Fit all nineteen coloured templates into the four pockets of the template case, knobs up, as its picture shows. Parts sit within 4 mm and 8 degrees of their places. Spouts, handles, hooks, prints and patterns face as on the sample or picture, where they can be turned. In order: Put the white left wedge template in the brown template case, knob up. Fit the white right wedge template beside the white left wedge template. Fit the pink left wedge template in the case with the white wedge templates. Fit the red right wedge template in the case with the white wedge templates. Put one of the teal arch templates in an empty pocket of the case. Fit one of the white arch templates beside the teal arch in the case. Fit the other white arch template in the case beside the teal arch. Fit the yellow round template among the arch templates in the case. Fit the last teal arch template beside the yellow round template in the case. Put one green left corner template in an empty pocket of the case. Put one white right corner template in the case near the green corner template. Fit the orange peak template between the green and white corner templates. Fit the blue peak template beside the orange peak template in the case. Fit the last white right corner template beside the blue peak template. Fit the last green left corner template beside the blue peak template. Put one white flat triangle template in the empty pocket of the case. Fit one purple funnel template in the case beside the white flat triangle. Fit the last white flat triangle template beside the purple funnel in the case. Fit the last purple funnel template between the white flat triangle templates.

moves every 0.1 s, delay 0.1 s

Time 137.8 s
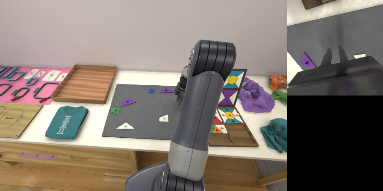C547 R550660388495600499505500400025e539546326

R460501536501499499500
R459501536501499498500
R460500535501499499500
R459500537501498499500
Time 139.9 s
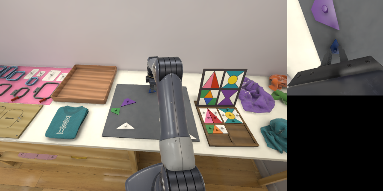C547 R512668422500600499510500400025e519569347

hold
R500500499500500500475
hold
hold
hold
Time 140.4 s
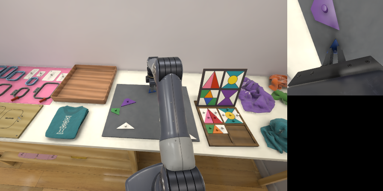C547 R512668422500600499510499400011e519570348

hold
hold
R501496500
R501491500
R502485497
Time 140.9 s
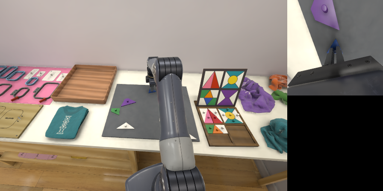C547 R512667422500600499510499400010e519569347

R506480493501502500500
R514480486501506500500
R523484477500510500500
R531489469499513500500
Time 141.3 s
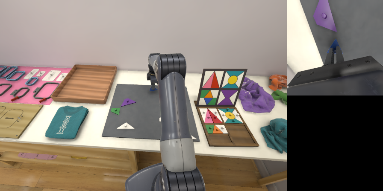C547 R515660419500600500506500400010e521563343

R535495464500514500500
R538499461500516500500
R539499460500517500500
R538499461499516500500
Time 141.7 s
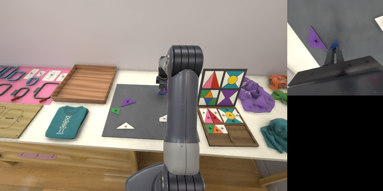C547 R532658402499600500480500402010e530549331

R539500460499516500500
R539500460500516499500
R538499460500516499500
R538499461499516500500
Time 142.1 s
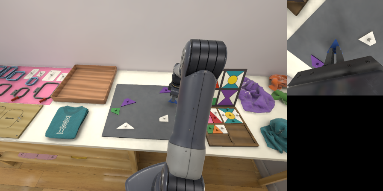C547 R549658385500600501457501410010e537542321

R539500460499517500500
R538500460500516500500
R539499460500516499500
R539499461499516499500
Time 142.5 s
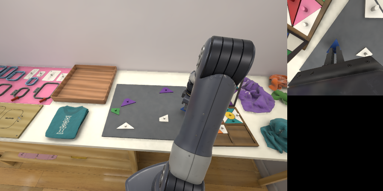C547 R564658370499600500438500421010e543539314

R538500462499516500500
R537500461500516500500
R538499460500517499500
R537499462500516499500
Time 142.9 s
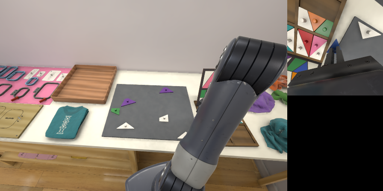C547 R581658353499600500420500440010e550536305

R537500462499515500500
R532502467499513500500
R526505474500511500500
R516509484500507499500
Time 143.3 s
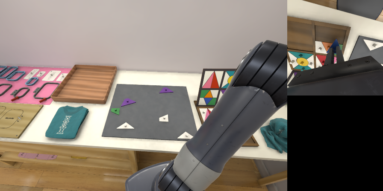C546 R597658337499600500409500459010e556535298

R508512493499503499500
R503512498
R500510500500500500500
R499506500
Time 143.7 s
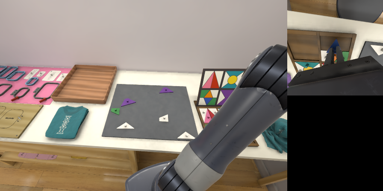C546 R601663332500600499406500466010e561538299

R499503500
hold
hold
hold
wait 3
